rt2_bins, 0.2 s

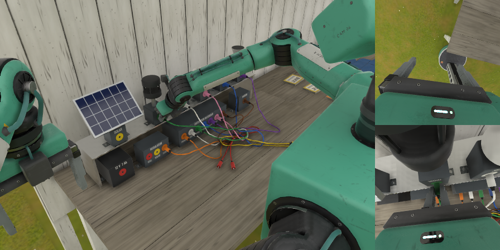R 771 -165 186, 58 -4 -82, -7 -100 0, 13. L 413 390 453, 0 0 -100, 0 -100 0, 110. Base. Camera 18 453 814, 58 -58 -57, -73 -68 -5

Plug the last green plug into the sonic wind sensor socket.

0 128 128 128 129 129 128 198 128 128 128 128 128 128 0 128 128 128
